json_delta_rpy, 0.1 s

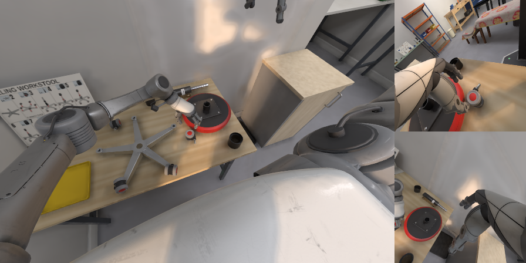R 507 -417 1249, 0 0 -100, 100 0 0, 104, tips 9 -10 133, 26 112 135, 7 113 135, -11 43 72. L 525 -168 814, -7 -2 -100, 61 79 -6, 64, tips 12 -10 133, 26 -91 135, 7 -91 135, -11 -43 71. Base. Head -25 57. Camera 119 -33 1412, 49 -22 -84, -42 -91 0

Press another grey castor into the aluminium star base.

{"left": {"position": {"x": -0.8, "y": -1.8, "z": -7.4}, "rotation": {"roll": 2.3, "pitch": 1.7, "yaw": 2.2}}}
